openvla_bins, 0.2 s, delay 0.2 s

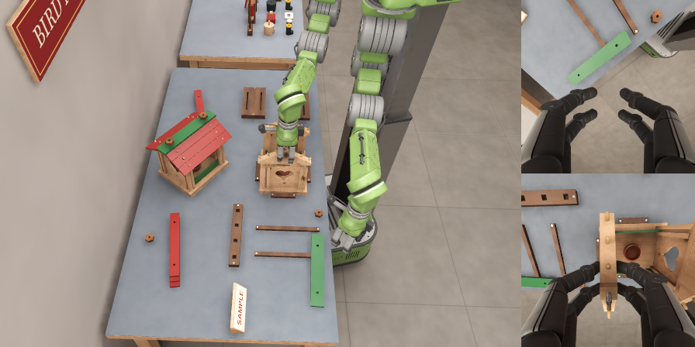R 81 -60 1409, -1 62 78, 3 -78 62, 14, tips 18 -14 146, 18 16 146, -18 15 146, -18 -15 146. L 249 190 1198, -1 63 78, 67 -57 47, 31, tips 18 24 146, 18 -24 146, -18 -24 146, -18 24 146. Base. Camera 1254, 1 -62 -78

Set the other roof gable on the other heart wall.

129 129 129 128 127 127 0 128 128 128 128 128 128 128 128 128 128 128 128 128 128 128 128 128 128 64 128 128 128 128 128 128 128 128 128 128 128 128 128 128 128
